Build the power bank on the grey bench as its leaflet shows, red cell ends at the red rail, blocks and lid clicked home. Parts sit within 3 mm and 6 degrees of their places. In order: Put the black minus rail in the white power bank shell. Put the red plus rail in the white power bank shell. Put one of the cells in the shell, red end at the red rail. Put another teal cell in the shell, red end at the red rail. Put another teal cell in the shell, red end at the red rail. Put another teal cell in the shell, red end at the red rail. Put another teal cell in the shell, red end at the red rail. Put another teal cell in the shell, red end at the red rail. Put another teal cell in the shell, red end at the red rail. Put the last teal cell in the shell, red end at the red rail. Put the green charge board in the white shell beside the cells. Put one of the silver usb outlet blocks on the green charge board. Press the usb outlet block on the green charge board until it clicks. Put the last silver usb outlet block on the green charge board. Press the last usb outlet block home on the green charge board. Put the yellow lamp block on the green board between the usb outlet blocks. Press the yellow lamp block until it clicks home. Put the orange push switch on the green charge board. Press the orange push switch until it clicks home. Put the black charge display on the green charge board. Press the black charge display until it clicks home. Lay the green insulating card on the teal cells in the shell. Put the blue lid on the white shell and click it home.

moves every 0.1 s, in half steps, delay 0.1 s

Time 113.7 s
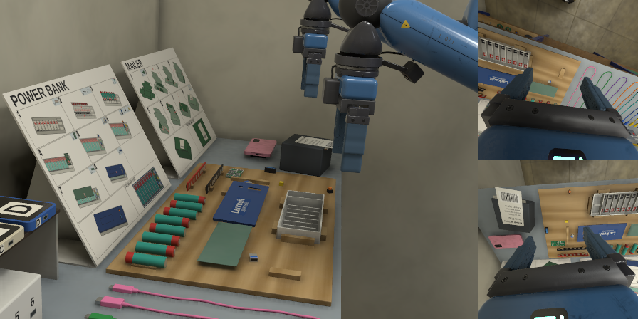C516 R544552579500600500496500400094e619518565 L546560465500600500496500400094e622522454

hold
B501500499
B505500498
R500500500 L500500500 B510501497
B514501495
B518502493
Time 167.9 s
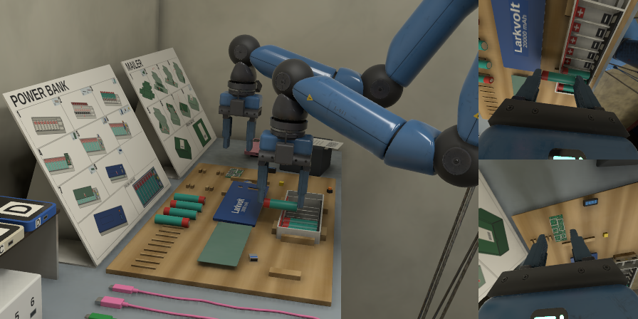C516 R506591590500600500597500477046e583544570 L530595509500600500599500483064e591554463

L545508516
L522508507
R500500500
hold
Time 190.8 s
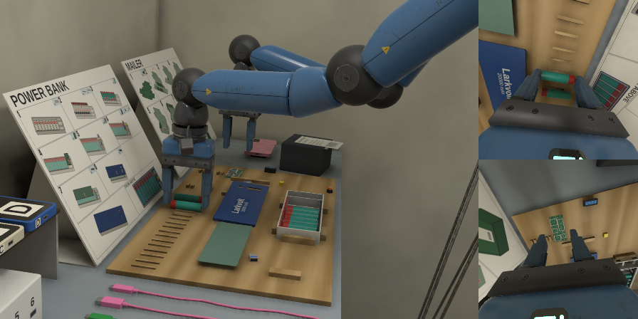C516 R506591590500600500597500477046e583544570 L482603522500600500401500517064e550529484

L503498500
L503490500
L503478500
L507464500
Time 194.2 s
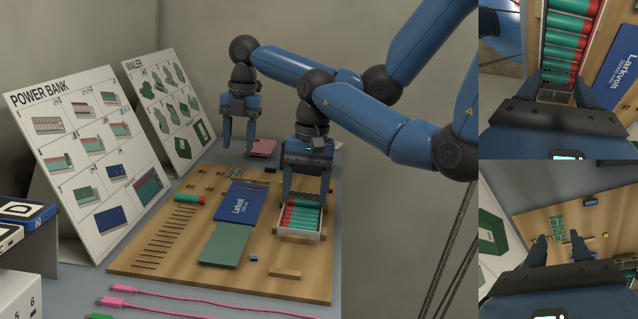C516 R506591590500600500597500477046e583544570 L541600528500600500402500517064e593553468

hold
hold
hold
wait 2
L500492500
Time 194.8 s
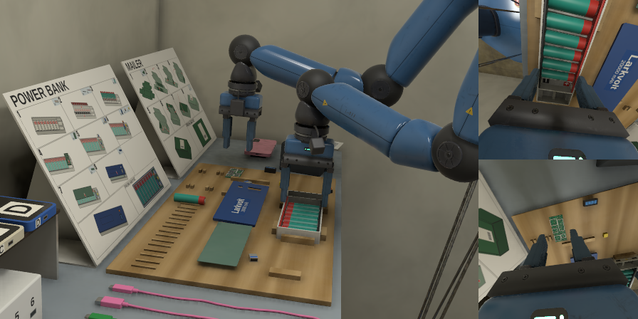C516 R506591590500600500597500477046e583544570 L541601528500600500402500518072e593553468

L500482500
L493476500
L482476501499500502506
L456482502
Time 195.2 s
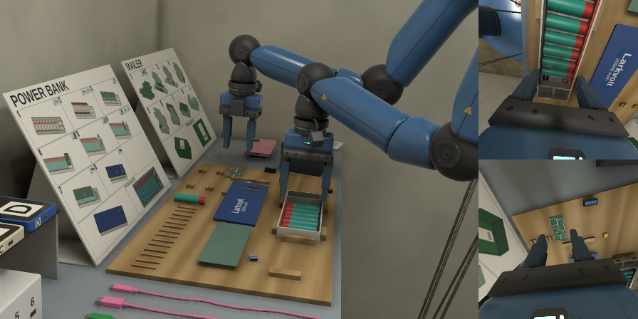C516 R506591590500600500597500477046e583544570 L540597528500600501402500517072e592553469

L429492505
L411498506
L402500507
L398498507500500500500
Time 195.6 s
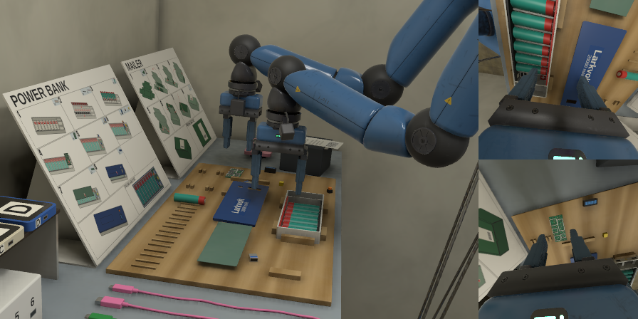C516 R506591590500600500597500477046e583544570 L524595530500600500402500517078e583550475

L398498507
L398498507
L398498507
L402500507
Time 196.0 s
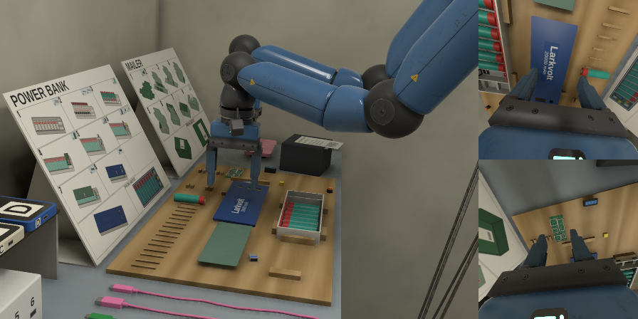C516 R506591590500600500597500477046e583544570 L501595531501600500402501518078e567541483

L411502506
L434508506
L459514505
L482514501
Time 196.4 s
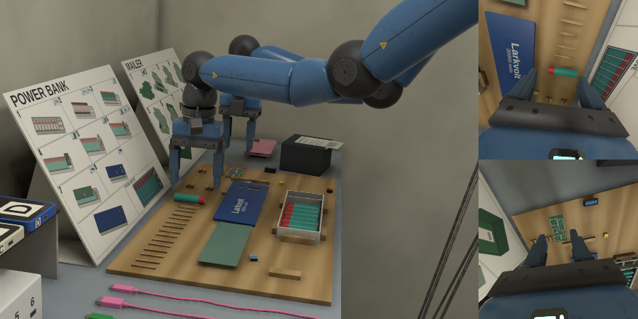C516 R506591590500600500597500477046e583544570 L483597532501600500402501518078e549525490

L496510502
L502506501
hold
hold
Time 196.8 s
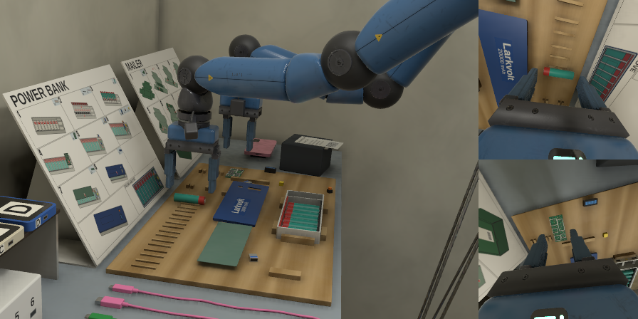C516 R506591590500600500597500477046e583544570 L483599533500600500402500518078e548524490

hold
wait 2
L500504500
L500510500
L500516500
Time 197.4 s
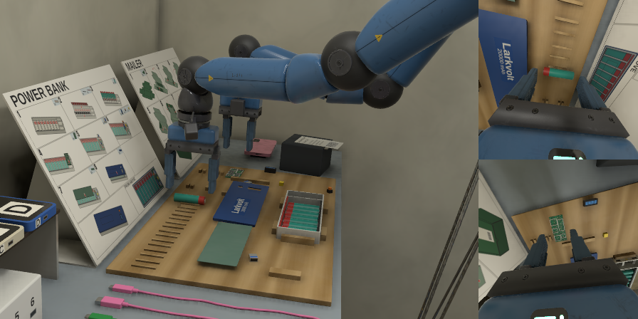C516 R506591590500600500597500477046e583544570 L483599533500600500402500518078e548524490

L500518500
L500514500
L500508500500500500482
hold
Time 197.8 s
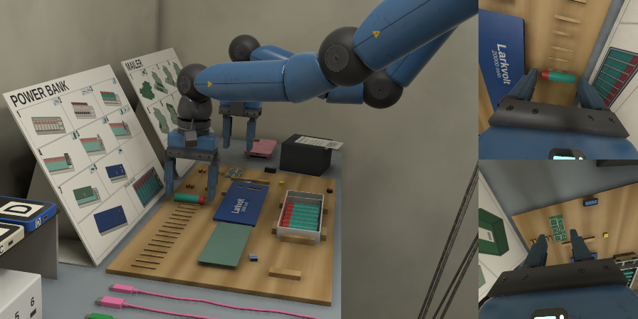C516 R506591590500600500597500477046e583544570 L483603533500600500402500518078e547522491

hold
hold
hold
hold
